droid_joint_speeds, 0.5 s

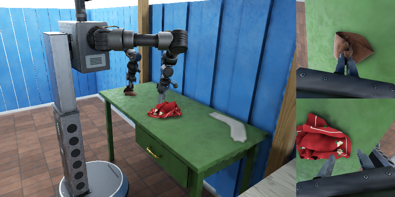R joints 92 42 -124 109 -53 -2 34, 443 -283 916, -7 13 -99, -86 -51 0, 60. L joints 81 17 -120 84 -74 -14 156, 517 256 859, 4 33 -94, -9 -94 -33, 7. Torso joints 845. Base. Camera -411 -1321 1448, 54 76 -36, 81 -58 0

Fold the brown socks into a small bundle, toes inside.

[0.00, 0.00, 0.00, 0.00, 0.00, 0.00, 0.00, 0.45, -0.12, -0.25, -0.01, -0.23, -0.04, -0.02, 0.00, 0.94, 0.000, 0.000, 0.000, 0.000]
